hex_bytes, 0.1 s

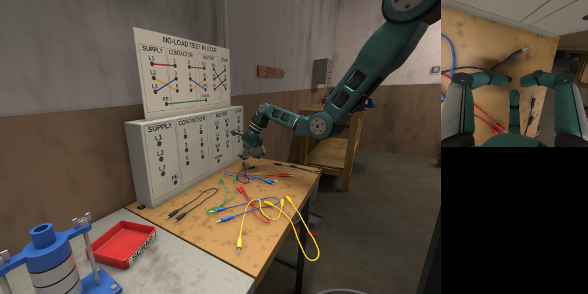R 133 321 947, 0 90 44, 83 -25 51, 24, tips 0 -22 135, 17 10 135, -17 10 135. Base. Camera 381, -1 27 96, 100 4 0

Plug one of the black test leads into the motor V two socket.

8257EA80486389871CDD2800800800800800800800800800800800800
